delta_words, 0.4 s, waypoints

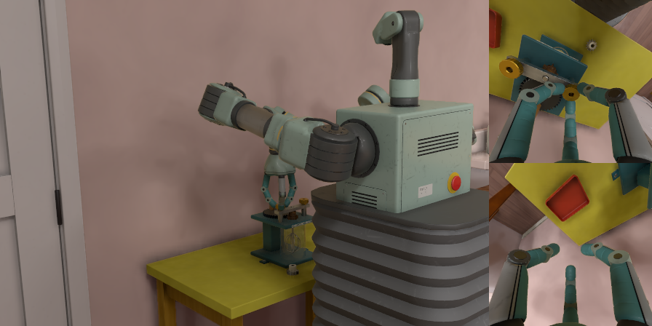R 341 414 1935, -15 92 37, -86 -31 41, 39, tips 0 -28 146, 23 14 146, -23 14 146. L 91 478 1757, 0 100 0, 7 0 -100, 23, tips 0 21 146, 16 -9 146, -16 -10 146. Base. Camera 661, -1 20 98, 100 3 0

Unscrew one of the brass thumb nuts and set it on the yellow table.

R right 0 open 1t500500500i501501500m499501500 L left 1 up 1 ccw 50 close 15t500491496i489506495m509507495 B500500500
